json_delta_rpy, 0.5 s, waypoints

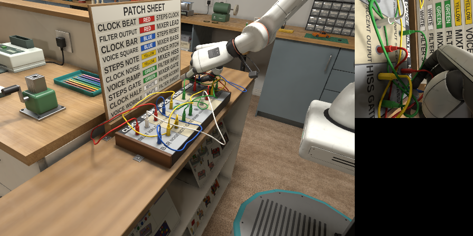R 597 -3 63, 41 -47 -78, 77 64 1, 0, tips 22 53 155, 26 77 158, 10 64 88, -15 61 79, -31 60 72. Base. Camera 245 830 421, 40 -76 -51, -87 -50 6

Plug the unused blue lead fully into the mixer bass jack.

{"arm": {"position": {"x": -3.3, "y": 1.7, "z": -3.0}, "rotation": {"roll": 0.8, "pitch": 0.7, "yaw": 0.0}, "thumb": {"thumb_x": 3.2, "thumb_y": 12.4, "thumb_z": -6.0}, "index": {"index_x": 3.0, "index_y": -13.6, "index_z": -7.6}, "middle": {"middle_x": 0.0, "middle_y": 0.1, "middle_z": -0.1}, "ring": {"ring_x": -0.3, "ring_y": 0.3, "ring_z": -0.2}, "little": {"little_x": 0.2, "little_y": 0.1, "little_z": -0.1}}, "base": {"forward": 0.0, "left": 0.1, "turn_left": 0.0}}
